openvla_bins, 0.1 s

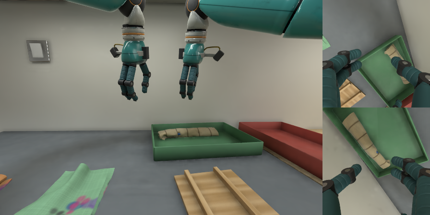R 98 -56 453, 0 89 45, -43 40 -81, 52, tips 0 -35 145, 12 34 147, -12 34 146. L -73 -50 425, 1 90 44, 44 -40 80, 52, tips 0 35 145, 12 -34 146, -12 -34 146. Base. Head 0 10. Camera 222, 0 -98 -17

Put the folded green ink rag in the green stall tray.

122 131 122 126 141 133 104 128 128 128 128 128 128 128 128 128 118 131 121 127 141 133 104 128 128 128 128 128 128 128 128 128 128 128 128 128 128
